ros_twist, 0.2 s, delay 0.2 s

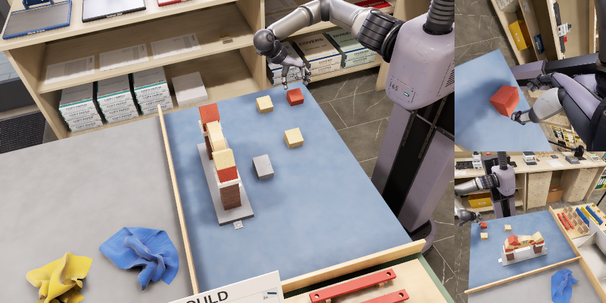R 238 -325 72, 9 33 -94, -96 26 0, 58, tips 13 4 105, 20 75 105, 6 75 105, -8 34 55. Base. Camera 898 499 868, -27 -63 -73, -86 49 -10

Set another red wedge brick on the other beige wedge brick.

twist: {linear: {x: 0.011, y: 0.007, z: -0.118}, angular: {x: -0.04, y: 0.04, z: 0.04}}
gripper: {position: 0.059}
thumb: {thumb_x: 0.000, thumb_y: 0.000, thumb_z: 0.000}
index: {index_x: 0.000, index_y: 0.000, index_z: 0.000}
middle: {middle_x: 0.000, middle_y: 0.000, middle_z: 0.000}
ring: {ring_x: 0.000, ring_y: 0.000, ring_z: 0.000}
cmd_vel: {linear: {x: 0.000, y: 0.000}, angular: {z: 0.00}}
